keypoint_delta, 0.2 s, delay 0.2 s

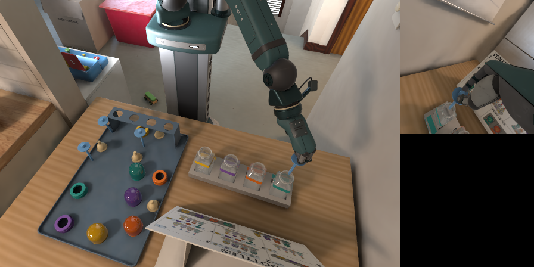R 281 565 348, 25 97 2, 20 -3 -98, 3, tips 16 33 124, 16 59 126, 7 45 64. Base. Camera 812, 1 80 60, 100 -2 0

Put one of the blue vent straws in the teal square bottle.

R498549501504499494502499502t501504499i501495499m500500501 B500500500
